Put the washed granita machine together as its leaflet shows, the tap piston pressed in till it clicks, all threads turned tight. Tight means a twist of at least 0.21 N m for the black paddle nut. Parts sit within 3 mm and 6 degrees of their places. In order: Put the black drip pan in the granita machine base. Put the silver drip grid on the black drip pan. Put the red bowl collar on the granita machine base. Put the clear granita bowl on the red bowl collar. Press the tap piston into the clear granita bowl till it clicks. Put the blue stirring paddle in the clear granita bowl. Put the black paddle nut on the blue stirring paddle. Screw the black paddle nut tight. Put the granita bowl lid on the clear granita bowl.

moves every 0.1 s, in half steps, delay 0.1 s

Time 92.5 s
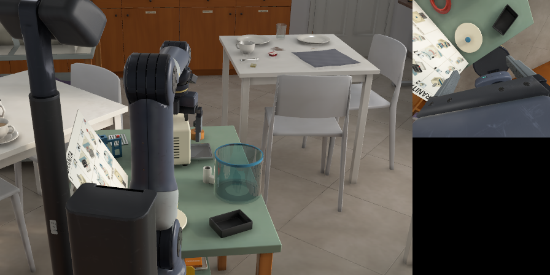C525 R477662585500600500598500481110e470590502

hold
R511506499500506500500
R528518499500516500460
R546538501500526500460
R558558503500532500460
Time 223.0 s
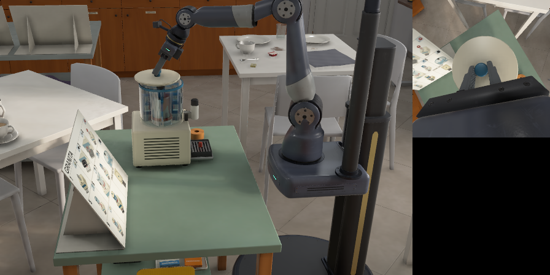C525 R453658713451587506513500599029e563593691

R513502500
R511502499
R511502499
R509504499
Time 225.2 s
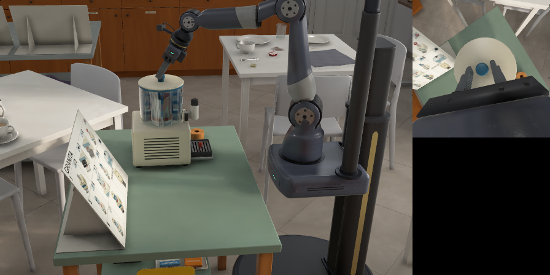C525 R456658712451587507514500599042e566592690

R537414496
R560420491
R573440489
R567472489
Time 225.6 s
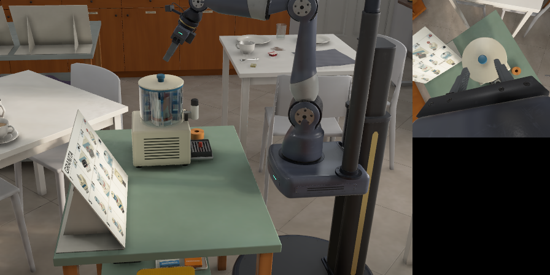C525 R466642710451587506514501599060e575590688

R551496492
R527504496
hold
hold
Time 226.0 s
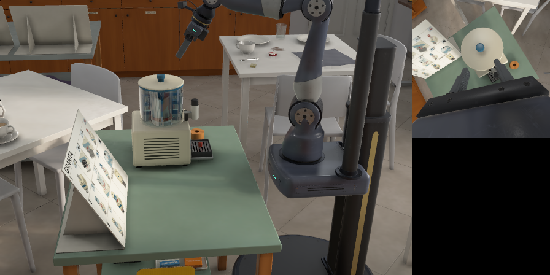C525 R475640709451587506514501599060e586590686

hold
hold
hold
hold
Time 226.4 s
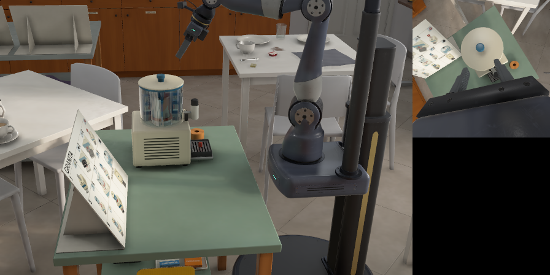C525 R474640709451587506514501599060e585590686

hold
hold
hold
hold
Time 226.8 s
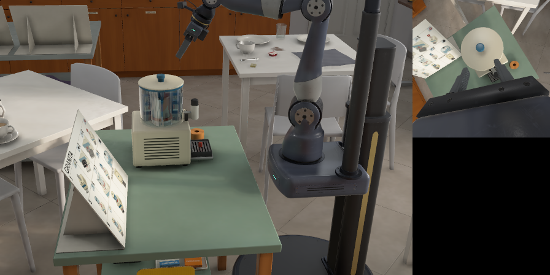C525 R474640709451587506514501599060e585590686

done
